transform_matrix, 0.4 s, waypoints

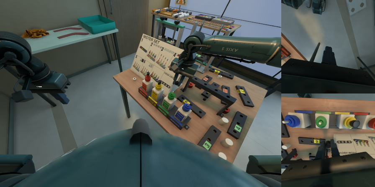R 485 -195 185, 1 1 -100, 58 82 2, 17. L 333 303 232, 1 0 -100, 0 100 0, 0. Base. Head 0 50. Camera 106 0 547, 64 0 -77, 0 -100 0
right matrix: -0.816 0.578 0.011 0.485 0.578 0.816 0.012 -0.195 -0.002 0.016 -1.000 0.185; gripper: 0.017
left matrix: -1.000 0.001 0.008 0.333 0.001 1.000 0.003 0.303 -0.008 0.003 -1.000 0.232; gripper: 0.000
base: 0.000 0.000 0.000
head: 0.001 0.873

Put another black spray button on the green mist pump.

right matrix: -0.996 -0.085 0.007 0.444 -0.085 0.996 0.011 -0.174 -0.008 0.011 -1.000 0.211; gripper: 0.000
left matrix: -1.000 0.001 0.008 0.334 0.001 1.000 0.003 0.303 -0.008 0.003 -1.000 0.232
head: 0.001 0.872
